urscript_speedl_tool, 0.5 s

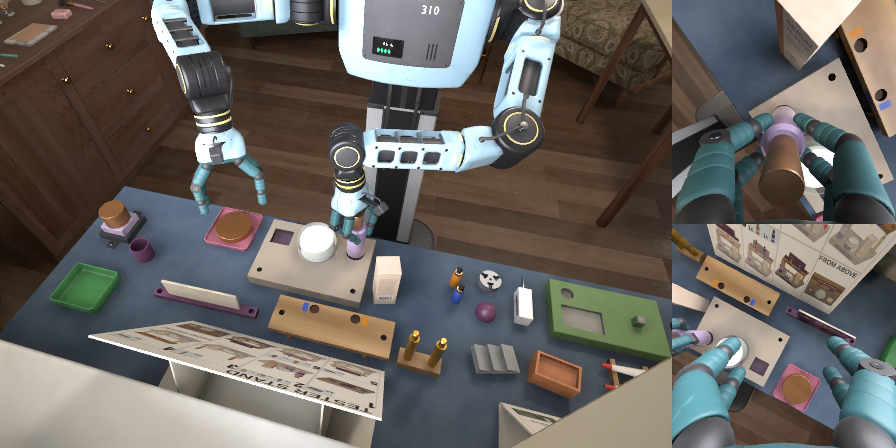R -195 540 502, 9 93 -36, -97 0 -23, 89, tips 19 -53 131, 19 53 131, -19 53 131, -19 -53 131. L 42 680 535, 11 99 -11, -72 1 -69, 19, tips 19 17 130, 19 -19 130, -19 -18 131, -19 17 130. Base. Camera 792, 0 77 63, 100 0 0

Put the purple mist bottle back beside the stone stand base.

speedl(in_tool([0.000, 0.000, 0.000, 0.00, 0.00, 0.00]), a=5) # right
rq_move(53) # right
set_thumb([0.000, 0.000, 0.000]) # right
set_index([0.000, 0.000, 0.000]) # right
set_middle([0.000, 0.000, 0.000]) # right
set_ring([0.000, 0.000, 0.000]) # right
speedl(in_tool([-0.002, 0.001, 0.012, -0.01, -0.03, -0.02]), a=5) # left
rq_move(245) # left
set_thumb([0.000, 0.000, 0.000]) # left
set_index([0.000, 0.000, 0.000]) # left
set_middle([0.000, 0.000, 0.000]) # left
set_ring([0.000, 0.000, 0.000]) # left
set_base([0.000, 0.000, 0.000])
